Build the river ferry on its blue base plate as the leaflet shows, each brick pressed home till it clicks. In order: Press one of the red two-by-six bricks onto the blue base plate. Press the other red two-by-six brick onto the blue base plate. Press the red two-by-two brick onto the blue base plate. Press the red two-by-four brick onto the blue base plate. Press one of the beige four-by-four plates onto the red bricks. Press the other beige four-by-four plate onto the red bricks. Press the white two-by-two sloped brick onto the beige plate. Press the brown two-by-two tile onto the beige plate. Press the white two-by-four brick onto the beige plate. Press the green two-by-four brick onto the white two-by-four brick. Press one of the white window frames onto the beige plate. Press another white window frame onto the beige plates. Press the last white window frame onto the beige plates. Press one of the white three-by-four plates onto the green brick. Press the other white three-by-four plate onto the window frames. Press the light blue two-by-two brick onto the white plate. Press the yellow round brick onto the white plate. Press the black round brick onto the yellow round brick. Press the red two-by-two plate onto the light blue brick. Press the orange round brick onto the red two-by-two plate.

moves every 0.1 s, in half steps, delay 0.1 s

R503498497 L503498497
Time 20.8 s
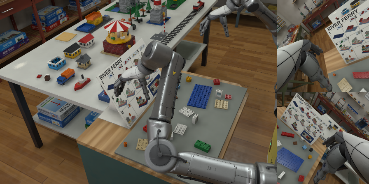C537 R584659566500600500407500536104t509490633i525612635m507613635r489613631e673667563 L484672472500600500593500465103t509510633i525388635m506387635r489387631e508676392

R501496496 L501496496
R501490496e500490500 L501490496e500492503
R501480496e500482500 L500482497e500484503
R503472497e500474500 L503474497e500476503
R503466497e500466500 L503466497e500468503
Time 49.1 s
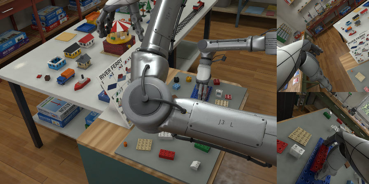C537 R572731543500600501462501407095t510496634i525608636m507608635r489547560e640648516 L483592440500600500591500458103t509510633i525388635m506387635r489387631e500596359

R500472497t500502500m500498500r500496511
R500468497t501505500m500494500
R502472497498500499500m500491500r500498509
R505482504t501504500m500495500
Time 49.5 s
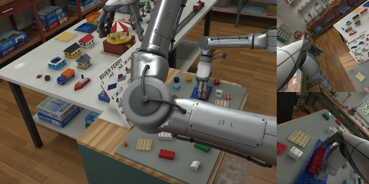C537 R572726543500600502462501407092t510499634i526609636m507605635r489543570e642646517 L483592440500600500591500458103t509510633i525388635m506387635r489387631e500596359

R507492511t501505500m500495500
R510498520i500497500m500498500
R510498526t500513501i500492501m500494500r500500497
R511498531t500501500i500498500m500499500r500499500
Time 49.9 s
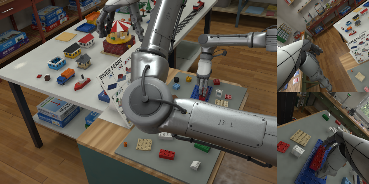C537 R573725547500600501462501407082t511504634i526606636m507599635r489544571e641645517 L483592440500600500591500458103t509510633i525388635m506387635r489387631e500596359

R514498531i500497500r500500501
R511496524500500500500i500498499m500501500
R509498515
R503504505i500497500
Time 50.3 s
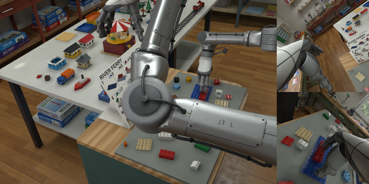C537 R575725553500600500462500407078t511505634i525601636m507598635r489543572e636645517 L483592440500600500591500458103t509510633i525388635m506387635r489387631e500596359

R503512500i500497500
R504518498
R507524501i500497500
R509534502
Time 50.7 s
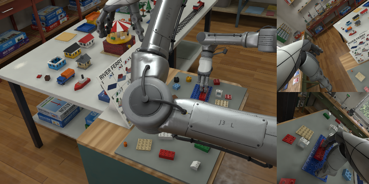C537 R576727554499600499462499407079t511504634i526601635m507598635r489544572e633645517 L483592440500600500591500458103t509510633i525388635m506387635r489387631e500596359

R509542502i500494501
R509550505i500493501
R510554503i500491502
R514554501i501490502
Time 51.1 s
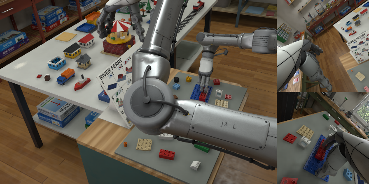C537 R577729555496600495462494408081t511504634i525604634m506599635r489544572e625646515 L484591439500600500591500458103t509510633i525388635m506387635r489387631e501596359

R516554500i501488503m501498501
R506552502i502487503
R495546503i502486503m502497501
R493530502i503485503
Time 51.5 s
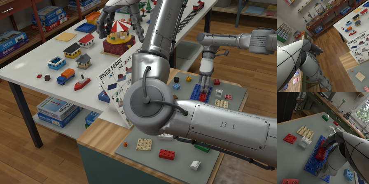C537 R577729554495600493462491408080t511504634i524602634m506598635r489544572e622646515 L483592439500600500591500458103t509510633i525388635m506387635r489387631e501596359

R497514498e564506509
R501500496i501486502m501499501
R502490494
R501488496i500488500m499501500
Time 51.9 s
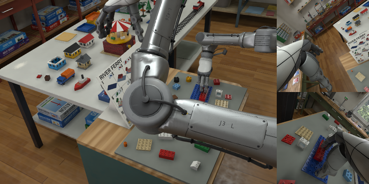C537 R575727554499600496462496407076t511504634i527597637m508596636r489544572e629645516 L483592440500600500591500458103t509510633i525388635m506387635r489387631e501596359

Ri500496499
Ri499503499
Ri499509499
Ri499508499
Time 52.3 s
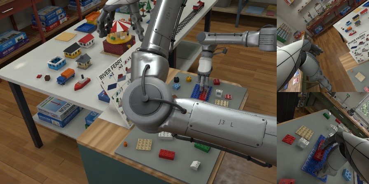C537 R576727554500600500462500407073t511504634i526590636m507597636r489544572e634645517 L483592440500600500591500458103t509510633i525388635m506387635r489387631e500596359

Ri500506500e486494502
Re483486505
Ri500501500e482482506
R508496509
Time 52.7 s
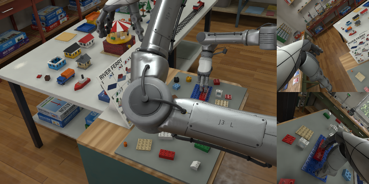C537 R575727554500600500462500407077t511504634i526598636m507597636r489544572e634643518 L483592440500600500591500458103t509510633i525388635m506387635r489387631e500596359

R515496522
R512496517
hold
R502500497
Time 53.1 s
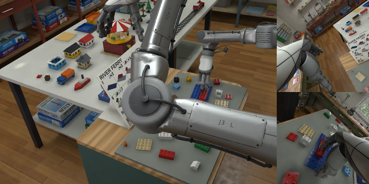C537 R577727558500600500462500407077t511504634i526597635m507598636r489544572e630641518 L483592440500600500591500458103t509510633i525388635m506387635r489387631e500596359

R504502495
R504510495
R506518499
R507526501
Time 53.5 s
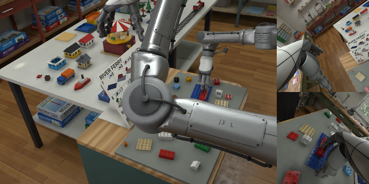C537 R578728558500600500462500407077t511504634i526597635m507598635r489544572e629642518 L483592440500600500591500458103t509510633i525388635m506387635r489387631e500596359

R509534502
R507536508507500498500
R510544503507500495500e429522467
R518548496m501497501e450532473
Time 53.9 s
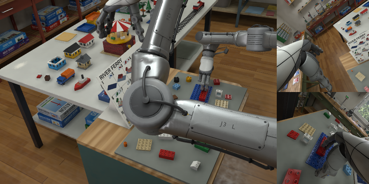C537 R578729559497600498462497407080t511504634i525601634m506601634r489544572e619642515 L483592439500600500591500458103t509510633i525388635m506387635r489387631e501596359

R521550493506500492500i501496501e488530483
R513546500i503498502m503498502e491520488
R508544499i503499502e484516488
Rm503498503e486516486
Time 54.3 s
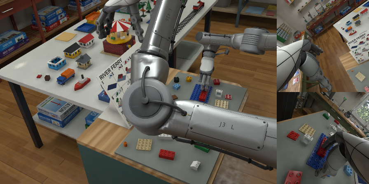C537 R578729558496600495461494408077t511504634i523597635m505598634r489544572e613644513 L483592439500600500591500458103t509510633i525388635m506387635r489387631e501596359

Ri504500502m504499503
R510544503
Ri505502501
Ri505502501m504501502
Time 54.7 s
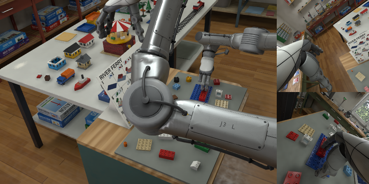C537 R578729558496600495461494408075t511504634i524596636m506596635r489544572e612643513 L483592439500600500591500458103t509510633i525388635m506387635r489387631e501596359

R512538504e527528495
R512528501t500499500i505503501m503502502e567538502
R507518498512504491500t499496500i505507500m503506502
R500512490511514493500t499493500i505511499m503510501
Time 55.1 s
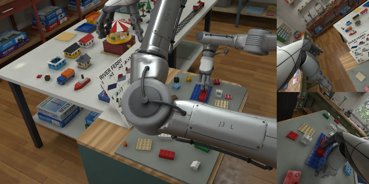C537 R578729558497600496461495408077t511504634i526597636m508598636r489544572e618645514 L483592439500600500591500458103t509510633i525388635m506387635r489387631e501596359

R487506484511528493500t498490500i504516498m502515500
R471500475509540495500t498490499i503521496m501520499
R456498465507548498500t499493499i503521495m501521498
R452492467506554499500i500513495m498508498
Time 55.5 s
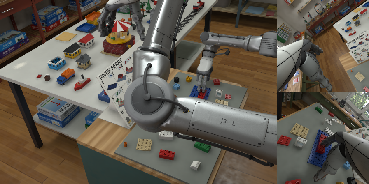C537 R575728556501600499441500419104t509492633i531612635m510615636r489544572e635650514 L484591441500600500591500458103t509510633i525388635m506387635r489387631e501596359

R452488470504558498500i498501500m497497500
R455488470503560500500i494496502m496493500
R455490470502560501500i495494503
R457492471502558501500m499497500
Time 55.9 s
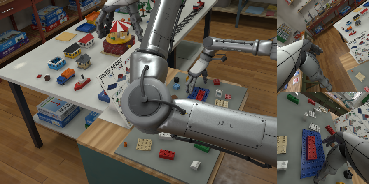C537 R564727551504600501414503449104t509490633i528616634m507615635r489544572e647655512 L483592440500600500591500458103t509510633i525388635m506387635r489387631e500596359

R455492470502558501500i499498501e521518486
R452494467502558501500
R451494469502558501500
R452494470502558501500
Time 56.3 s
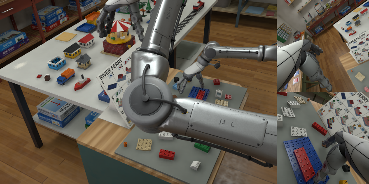C537 R555726545505600499401505488104t509490633i526613635m507613635r489544572e653659509 L483592440500600500591500458103t509510633i525388635m506387635r489387631e500596359

R452494470502558501500
R454496469502558501500
R452496470502560501500
R454498471500560500500
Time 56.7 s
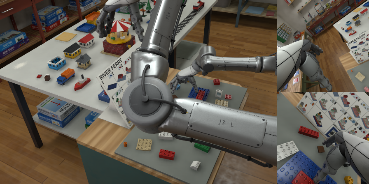C537 R545725540504600497405505530104t509490633i526613635m507613635r489544572e650668503 L483592440500600500591500458103t509510633i525388635m506387635r489387631e500596359

R452498470500558500500
R452498470501558498500
R452498470501558498500
R452500470501558498500
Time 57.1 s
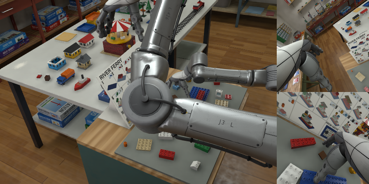C537 R535725534503600495425506566104t509490633i526613635m507613635r489544572e638678492 L483592440500600500591500458103t509510633i525388635m506387635r489387631e501596359

R455502470503558500500
R455502470501558498500
R458504472500554500500
R463504476500548500500
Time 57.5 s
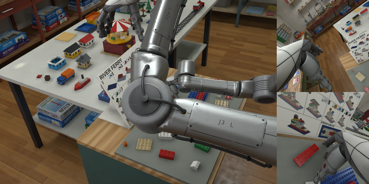C537 R526726529501600493458507590104t509490633i526613635m507613635r489544572e622684481 L483592440500600500591500458103t509510633i525388635m506387635r489387631e501596359

R472506481501536498500
R478506485501526498500
R487506490503518500500
R493506492502510501500
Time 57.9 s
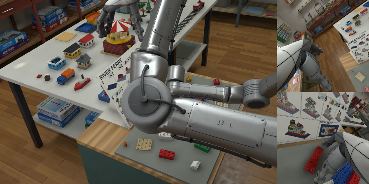C537 R520728526500600493481507598104t509490633i526613635m507613635r489544572e610684475 L483592440500600500591500458103t509510633i525388635m506387635r489387631e501596359

R498504496500504500500
R500500497500502500500
hold
hold
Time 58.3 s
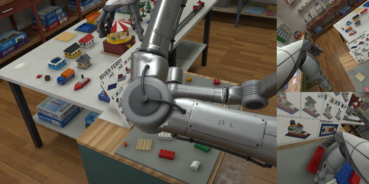C537 R519728525499600493484507599104t509490633i526613635m507613635r489544572e607683473 L483592440500600500591500458103t509510633i525388635m506387635r489387631e501596359

hold
hold
R503498500
hold
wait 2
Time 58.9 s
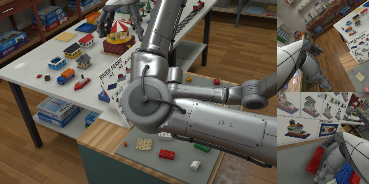C537 R519729526499600493484507599104t509490633i526613635m507613635r489544572e607683473 L483592440500600500591500458103t509510633i525388635m506387635r489387631e501596359

R498506496506500499500
R495512493508500499500
R497520495
R498520496
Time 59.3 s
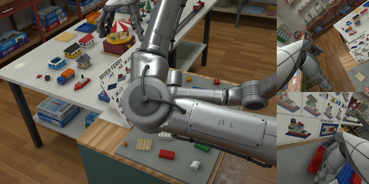C537 R518731525500600496484504599104t509490633i526613635m507613635r489544572e607684473 L483592440500600500591500458103t509510633i525388635m506387635r489387631e501596359

R502520497
R502514497
R502510497
R502508497t501504501i500498501m500497501
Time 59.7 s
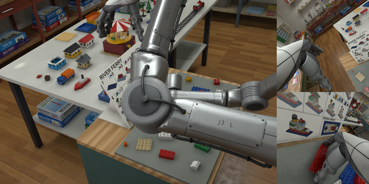C537 R518734525500600497484503599104t509490633i526613635m507613635r489544572e607684472 L483592440500600500591500458103t509510633i525388635m506387635r489387631e501596359

R501508498t501508501i500495501m500494501
R501510498t502510501i500492501m500490501
Rt502511500i500490500m500487501
Rt500498500i500502500m501486501
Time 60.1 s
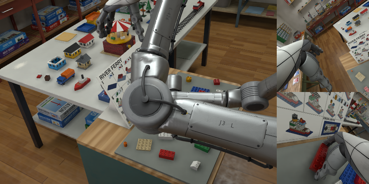C537 R518735526500600499484501599096t510497634i526607636m506612634r489544572e607684472 L483592440500600500591500458103t509510633i525388635m506387635r489387631e501596359

Rm501485501
hold
Rm500485501
Rt500501500i500501499m500497501
Rt500508501i499498500m500494501r500500498
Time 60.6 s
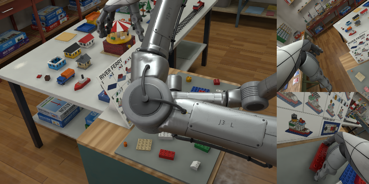C537 R518735526500600499484501599099t509495634i526611635m507608634r489544572e607684472 L483592440500600500591500458103t509510633i525388635m506387635r489387631e501596359

Rt500507501r500500497
R502506494t500504501m500496501r500500498
Rt499498500i500501500m500500501r500500501
R502504494t499494499i500502499m500504501
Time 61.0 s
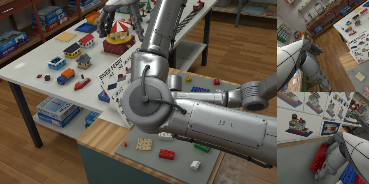C537 R518735526500600499484501599097t510496634i525610635m506609634r489544569e607684472 L483592440500600500591500458103t509510633i525388635m506387635r489387631e501596359

Rt499494499r500500502
R504506495m501504501
Ri501504499m501504501
Rm501504501
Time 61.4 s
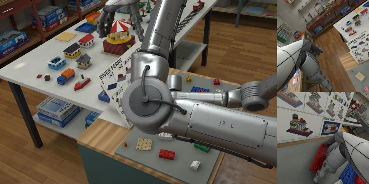C537 R518734525500600498484502599104t509490633i525609636m506611635r489544571e607684471 L483592439500600500591500458103t509510633i525388635m506387635r489387631e501596359

R503506500i501505498
R503500500i500502499m501504501
R503492500i500501500
R502480501
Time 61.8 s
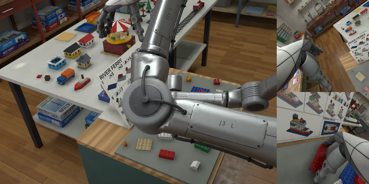C537 R518734525500600498484502599104t509490633i526610636m507612636r489544571e607684471 L483592440500600500591500458103t509510633i525388635m506387635r489387631e501596359

R502468501i500502499m500501500
R502464497m500498499
R502466494
R499472494
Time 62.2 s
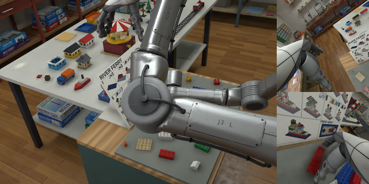C537 R518729525500600497484503599104t509490633i526612635m507614635r489544571e607684472 L483592440500600500591500458103t509510633i525388635m506387635r489387631e501596359

R498480496
R500488497
hold
hold
